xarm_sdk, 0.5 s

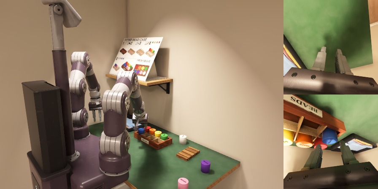R 465 136 86, 45 45 -77, -71 71 0, 49. L 287 393 102, 3 -3 -100, -86 51 -4, 27. Base. Camera -343 -844 613, 62 75 -24, 77 -64 0
right.set_servo_cartesian([464.8, 135.8, 86.4, -180.0, 39.4, -135.1])
right.set_gripper_position(440)
left.set_servo_cartesian([287.3, 393.4, 101.8, -177.8, -0.5, -120.6])
left.set_gripper_position(246)
base.move(0.0, 0.0, 0.0)

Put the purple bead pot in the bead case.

right.set_servo_cartesian([458.2, 92.5, 90.8, -179.7, 37.8, -137.5])
right.set_gripper_position(534)
left.set_servo_cartesian([287.3, 393.2, 101.9, -177.9, -0.5, -120.6])
base.move(-0.1, -0.1, 0.0)
